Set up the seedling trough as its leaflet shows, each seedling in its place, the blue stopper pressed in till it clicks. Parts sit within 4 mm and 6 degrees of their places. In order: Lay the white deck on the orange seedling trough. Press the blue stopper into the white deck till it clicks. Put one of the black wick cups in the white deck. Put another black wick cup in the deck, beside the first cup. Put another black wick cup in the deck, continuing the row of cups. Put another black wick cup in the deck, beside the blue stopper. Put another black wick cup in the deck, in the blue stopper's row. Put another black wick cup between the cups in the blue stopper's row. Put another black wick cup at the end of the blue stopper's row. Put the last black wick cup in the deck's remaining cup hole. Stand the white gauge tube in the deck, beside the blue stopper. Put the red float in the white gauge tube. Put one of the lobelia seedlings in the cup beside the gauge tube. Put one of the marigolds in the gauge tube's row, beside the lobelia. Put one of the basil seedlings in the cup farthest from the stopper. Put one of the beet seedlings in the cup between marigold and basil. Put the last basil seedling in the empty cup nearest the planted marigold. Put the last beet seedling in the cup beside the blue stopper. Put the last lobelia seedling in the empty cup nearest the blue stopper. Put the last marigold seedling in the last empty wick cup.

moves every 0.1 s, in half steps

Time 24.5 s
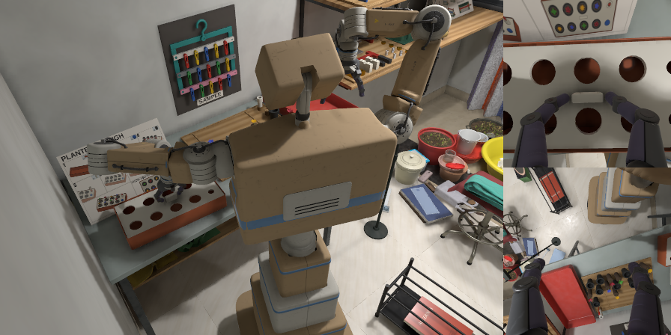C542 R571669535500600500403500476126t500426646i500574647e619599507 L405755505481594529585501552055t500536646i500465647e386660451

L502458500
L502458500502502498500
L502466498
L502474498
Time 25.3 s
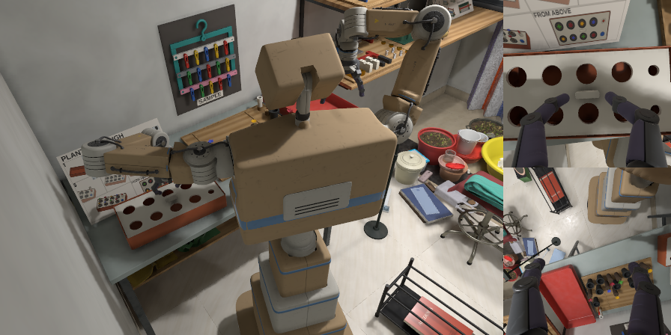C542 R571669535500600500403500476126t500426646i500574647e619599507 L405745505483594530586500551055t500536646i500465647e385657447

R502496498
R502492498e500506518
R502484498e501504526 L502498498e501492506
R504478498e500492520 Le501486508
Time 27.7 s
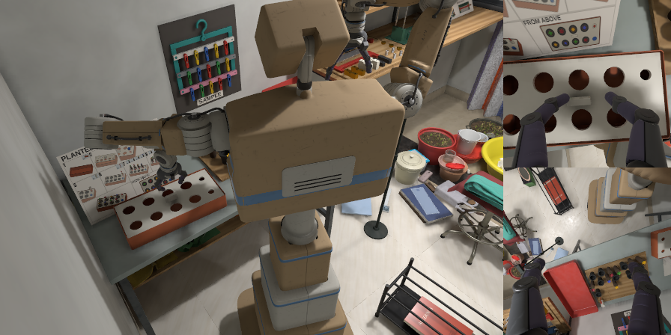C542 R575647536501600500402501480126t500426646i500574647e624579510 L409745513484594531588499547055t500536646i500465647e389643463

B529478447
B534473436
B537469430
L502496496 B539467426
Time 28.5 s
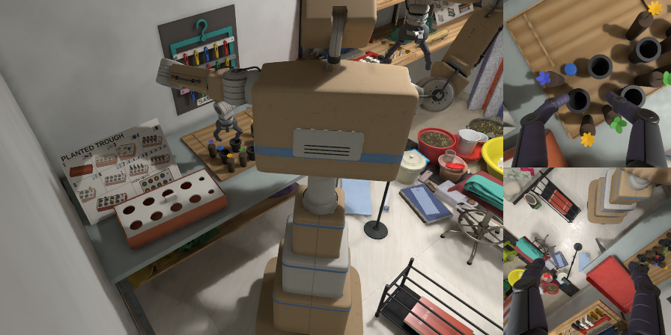C542 R627647544500600500402500519126t500426646i500574647e661579500 L464745586497594535600500510055t500536646i500465647e425643547

B527478450
B521484462
B513490476
hold
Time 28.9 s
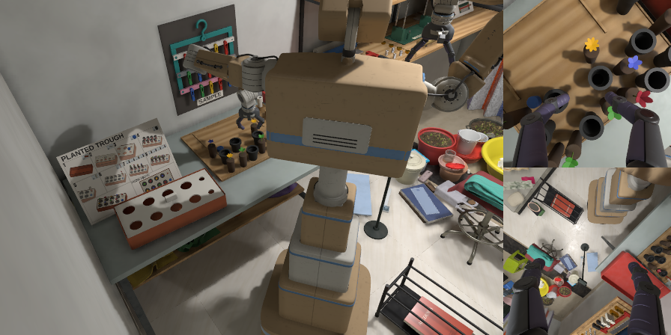C542 R643647542500600500405500531126t500426646i500574647e671579494 L486745603501594535600500498055t500536646i500465647e442643568

hold
hold
hold
hold
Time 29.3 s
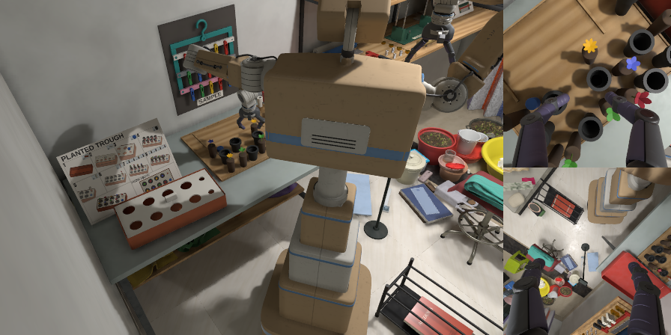C542 R642647541500600500405500531126t500426646i500574647e671579494 L486745603501594535600500498055t500536646i500465647e443643569

hold
hold
hold
hold
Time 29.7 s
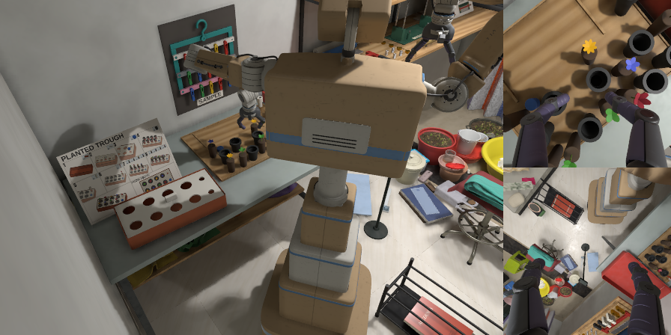C542 R642647542500600500405500531126t500426646i500574647e671579495 L486745603501594535600500498055t500536646i500465647e442643568

hold
L502496498
L500488498
L498482498500496500500
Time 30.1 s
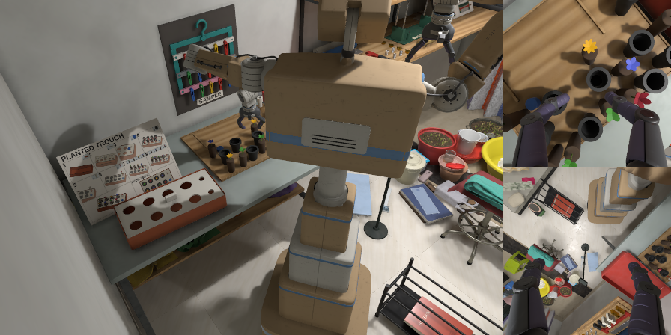C542 R642647542500600500405500531126t500426646i500574647e671579495 L486744603501594535600500498055t500536646i500465647e442643568

L494484497500486500500
L489488495500476500500t500496500i500504500
L485492496500470500500t500491499i500514498
L481496496500466502500t500497500i500504500
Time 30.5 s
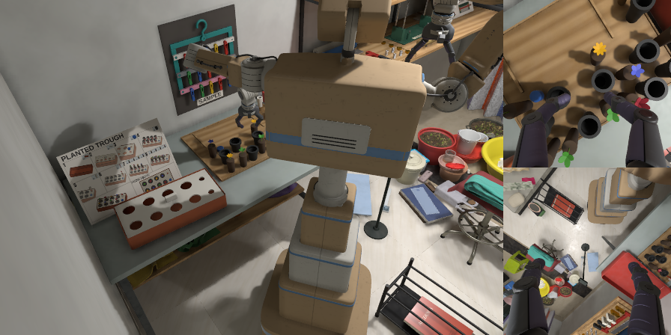C542 R642647542500600500405500531126t500426646i500574647e671579495 L483742603496594535599499513047t500532646i500468646e443642569

L479498494498462502500t500489498i500517496
L479498494498462500500t500502501i500496501
L481498494500462500500
L481498494500464500500
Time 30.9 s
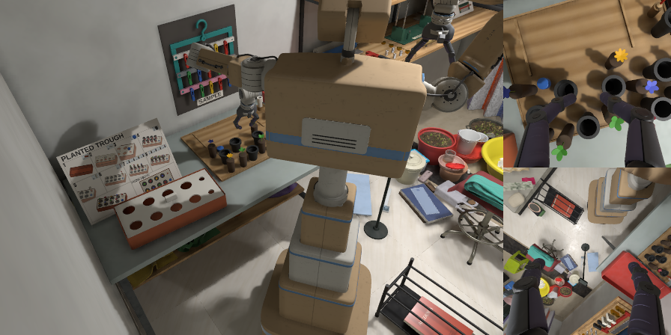C542 R642647542500600500405500531126t500426646i500574647e671579495 L479743602488594532593499536036t500528645i500476645e445643571

L479498496500462500500
L479498496498462502500
L479498496498462502500
L479498494500462500500
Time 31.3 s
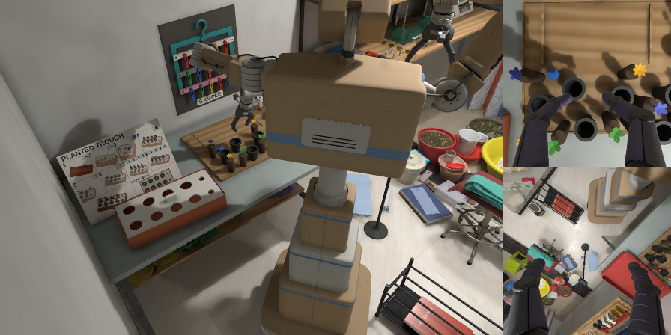C542 R642647542500600500405500531126t500426646i500574647e671579495 L474743601480594527580500561046t500532646i500469647e447643573

L479498494500464500500e513496511
L479498494498464500500
L480498498500462500500
L481500496500462500500
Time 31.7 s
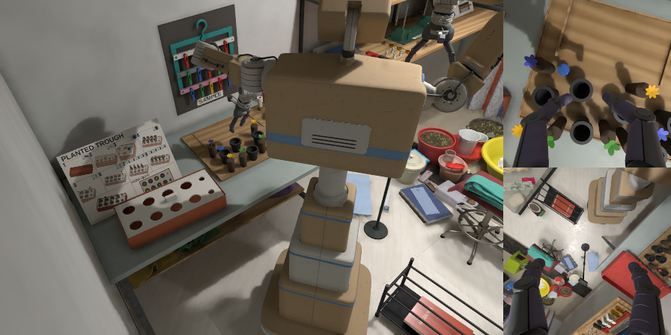C542 R642647542500600500405500531126t500426646i500574647e671579495 L469743601473594519557500582046t500532646i500469647e449643574

L479500494500462500500
L479498496500464500500
L479498496500464500500
L481498494498464500500
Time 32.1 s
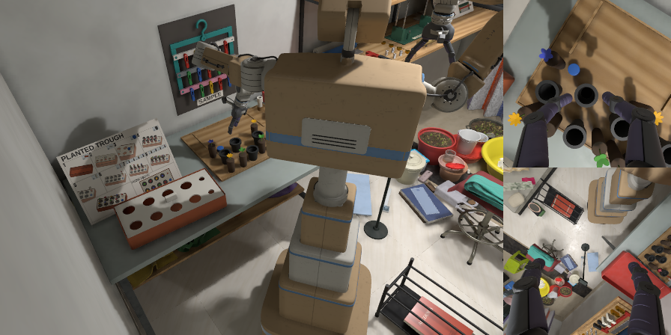C542 R642647542500600500405500531126t500426646i500574647e671579495 L464744600469595511532500595046t500532646i500469647e449643575

L479498494498464500500
L479500496500462500500
L479500496500462500500
L479500496500462500500
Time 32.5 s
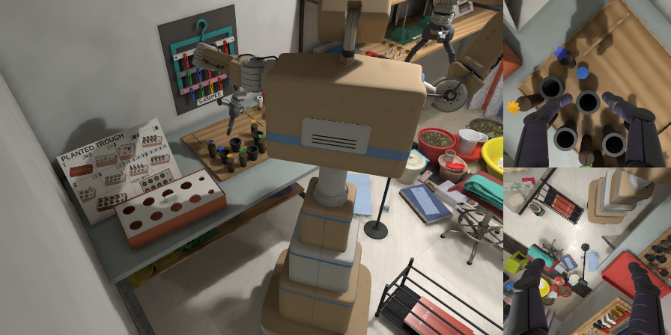C542 R642647542500600500405500531126t500426646i500574647e671579494 L460744599468595501505500600046t500532646i500469647e449644575

L479498496500464500500
L479498496502464500500
L477500495502464500500
L477500495500464500500
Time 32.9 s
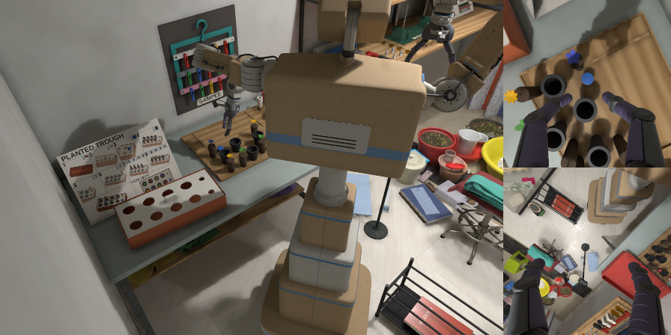C542 R642647542500600500405500531126t500426646i500574647e671579494 L455745599469595493478500598046t500532646i500469647e449645574

L479500494500462500500
L479500496500462500500
L477500497500462500500
L479500494500464500500
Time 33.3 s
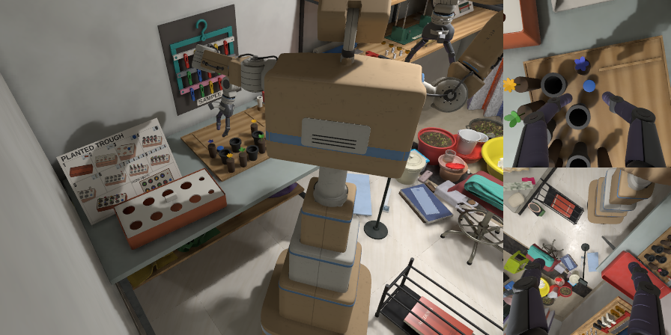C542 R642647542500600500405500531126t500426646i500574647e671579495 L450746598473595485452500588046t500532646i500469647e449646574

L483500494502470500500
L485500496502476500500
L492504497500486500500
L498506498500492500500
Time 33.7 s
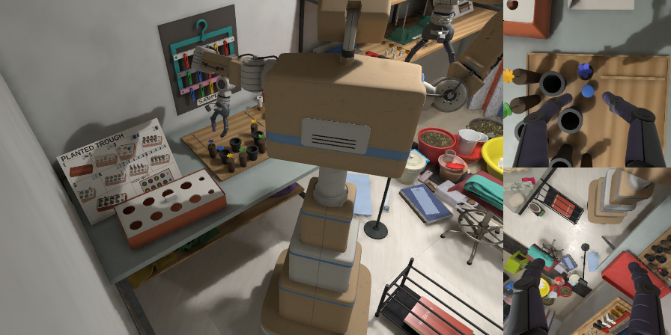C542 R642647542500600500405500531126t500426646i500574647e671579494 L447747598476595480437500578046t500532646i500469647e448647573

L500504498
L500502498
hold
hold
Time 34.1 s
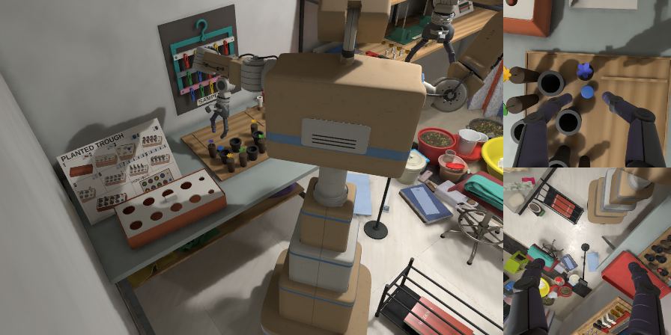C542 R642647542500600500405500531126t500426646i500574647e671579494 L447748598476595480436500577046t500532646i500469647e449648574

hold
hold
hold
L504496498
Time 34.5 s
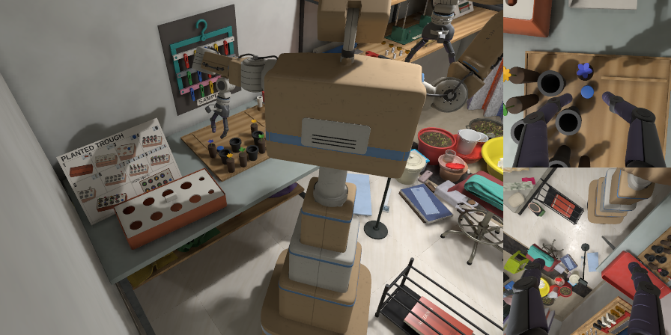C542 R642647542500600500405500531126t500426646i500574647e671579494 L447748598476595480436500577046t500532646i500469647e449647574

hold
hold
hold
L504518498
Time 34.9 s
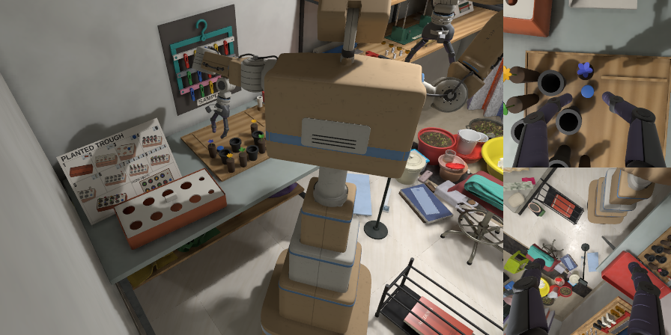C542 R642647542500600500405500531126t500426646i500574647e671579494 L447748598476595480436500577046t500532646i500469647e449647574

L504542500e526522515
L504558498
L504564498
L502562496
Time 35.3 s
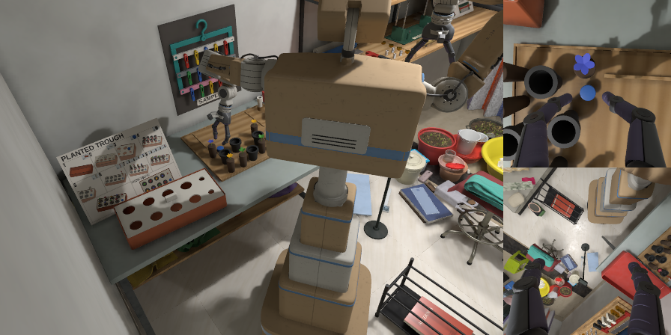C542 R642647542500600500405500531126t500426646i500574647e671579495 L448758598476595479436501577046t500532646i500469647e455654576

L500552498t500495500i500505500
L500534498
L502522496t500494500i500505500
L502508498t500494500i500505500
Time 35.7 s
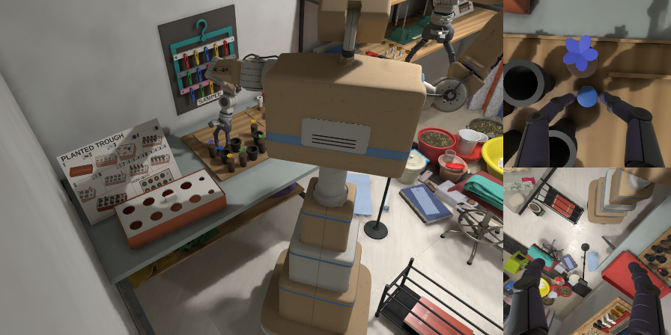C542 R642647542500600500405500531126t500426646i500574647e671579494 L448769598476595480436501577037t500527646i500473647e460661577

L502500498t500494500i500505500
Lt500494500i500505500
Lt500499500i500501500
L502494498t500486495i500521493
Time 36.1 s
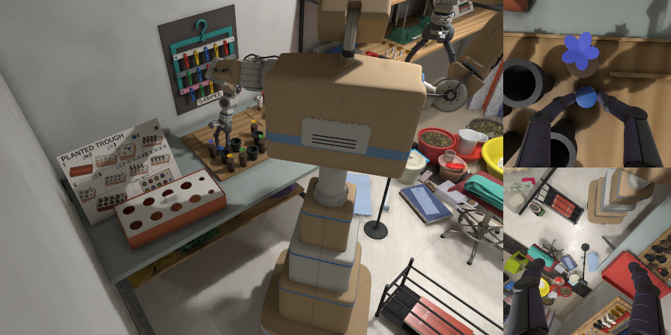C542 R642647542500600500405500531126t500426646i500574647e671579494 L448769598476595480436500577030t500522647i500476647e460661577

L502488498t500473487i500539480
L502476498t500464479i500550467
L502452498
L502426496
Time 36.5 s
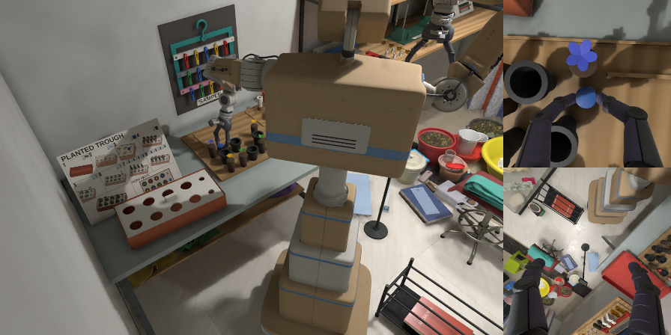C542 R642647542500600500405500531126t500426646i500574647e671579495 L448766598476595480436500577025t500520645i500478646e457657577

L501406494t500466481i500550467
L501396490
L499404470498496500500
L496424446498492500500e454450465
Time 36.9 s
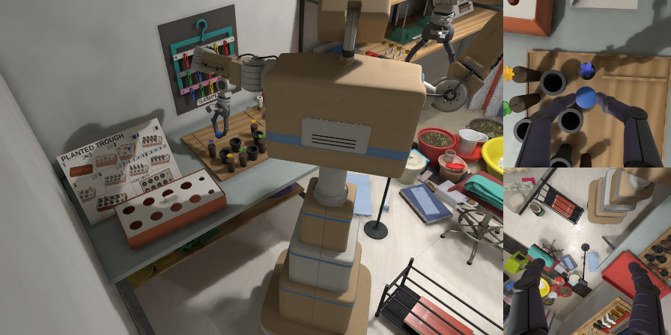C542 R642647542500600500405500531126t500426646i500574647e671579494 L448745596477595481435499576025t500519645i500478646e446645572

L495460418498490500500e453466457
L496494398498486500500e454486451
L494512392498484500500
L494512390498484500500
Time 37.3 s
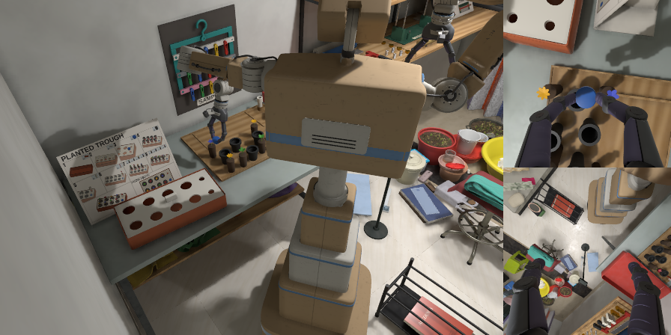C542 R642647542500600500405500531126t500426646i500574647e670579495 L446742577478595479429499570025t500519645i500478646e436641561

L496512390498486500500
L496512392498486498500
L496512390500484498500
L494510390500484500500
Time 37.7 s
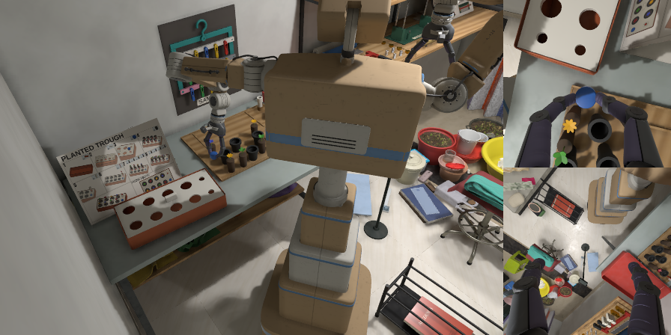C542 R642647542500600500405500531126t500426646i500574647e670579495 L445745554480595476422499562025t500519645i500478646e428641548

L494510392500486500500
L496512394500486498500
L496512394500486498500e486482461
L494512396500486500500
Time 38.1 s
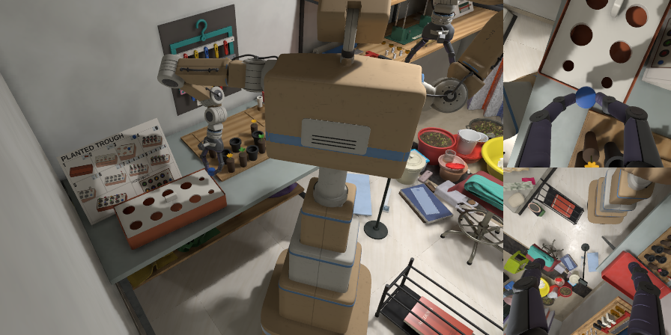C542 R642647542500600500405500531126t500426646i500574647e670579495 L444748531483595474416499553025t500519645i500478646e425639538

L494510410500488500500
L496510432500490498500e497492492
L499510458500494498500e501496506
L500510478
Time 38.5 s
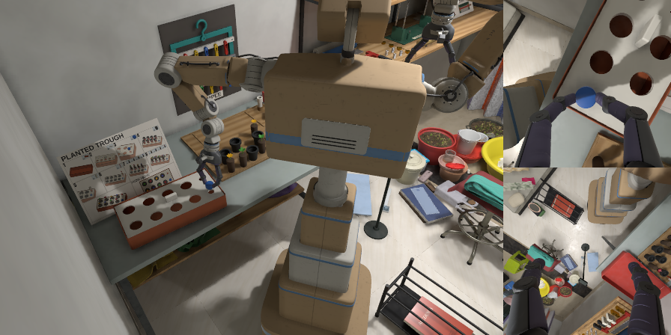C542 R642647542500600500405500531126t500426646i500574647e671579495 L443751516485595473412499547025t500519645i500478646e424637536

L501506490
L502502496
L502500498
hold
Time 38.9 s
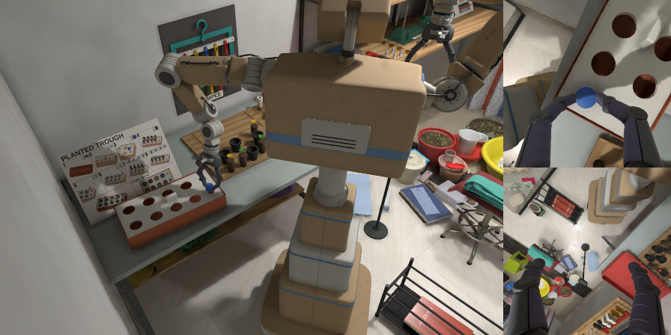C542 R642647542500600500405500531126t500426646i500574647e671579495 L443753516485595473412500547025t500519645i500478646e424637537

hold
hold
L504502500
L506508499
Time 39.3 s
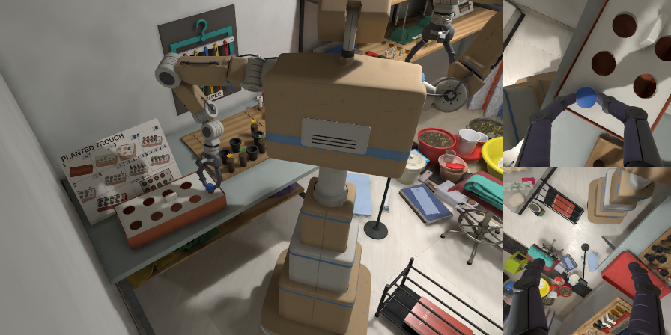C542 R642647542500600500405500531126t500426646i500574647e671579495 L443753516485595473412500547025t500519645i500478646e424638537

L504512500
L502512500t500467482i500550466
L502512498
L502510498
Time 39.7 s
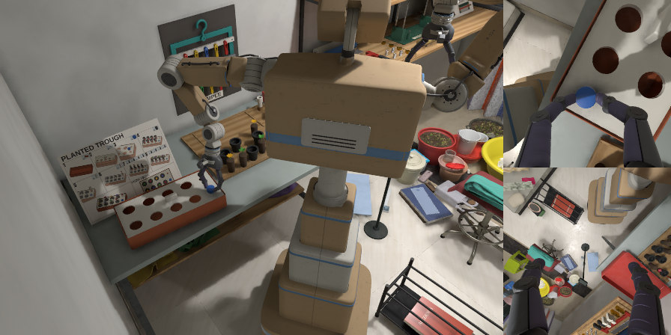C542 R642647542500600500405500531126t500426646i500574647e671579495 L444756516485595473412500547025t500519645i500478646e425641540

L502510498
L502510498
L502512498
L502516498
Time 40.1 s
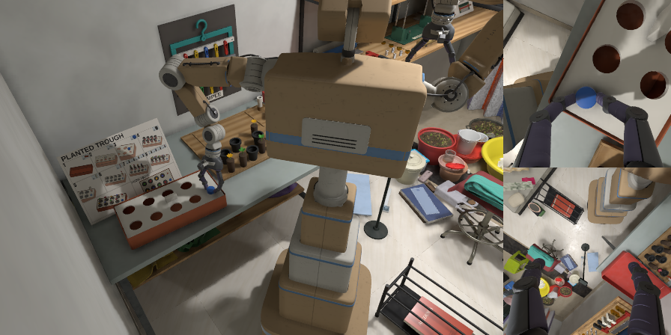C542 R642647542500600500405500531126t500426646i500574647e671579495 L444758516485595473412500547025t500520645i500478646e426642541

L500518498t500465481i500549469
L500518498
hold
hold
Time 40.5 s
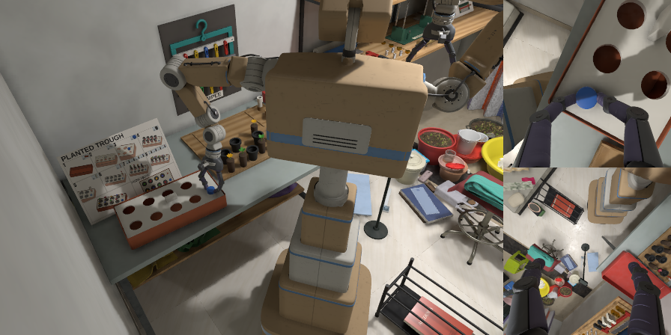C542 R643647542500600500405500531126t500426646i500574647e671579495 L444758516485595473412499547025t500520645i500479645e426643542

L500512498
L500504498
L500498498
L500494498
